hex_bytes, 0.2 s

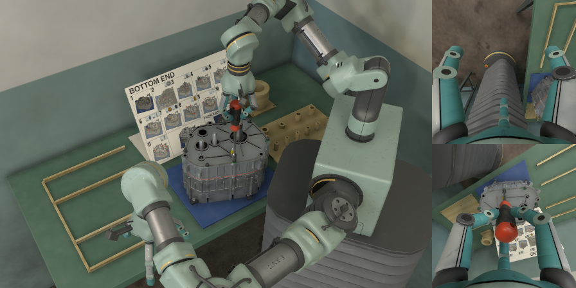R 62 911 1048, 0 100 0, -91 0 41, 25, tips 0 -18 146, 19 11 146, -19 11 146. L -140 983 646, 0 100 1, -85 0 52, 142, tips 0 82 146, 71 -41 147, -71 -41 147. Base. Camera 1295, 0 70 71, 100 0 0

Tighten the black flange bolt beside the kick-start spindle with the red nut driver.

8017FE8127EF810839ECE800800800800800800800800800800800800800800800000800800800800800800800800800800800800
